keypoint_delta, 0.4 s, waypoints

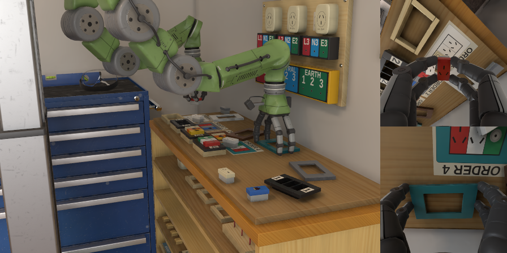R 233 362 1180, 0 100 0, -35 0 94, 112, tips 18 -64 148, 18 64 147, -18 63 147, -18 -64 147. L 13 291 1563, 5 100 -3, 60 -1 80, 18, tips 18 17 146, 18 -16 146, -18 -17 146, -18 17 146. Base. Camera 391, -1 25 97, 100 2 0

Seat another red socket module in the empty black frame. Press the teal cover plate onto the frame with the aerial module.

R500501500495499513505500485t500508501i500485503m500485503r500516503 L449507419494500479541495494t500492497i500513495m500513495r500488496 B500500500
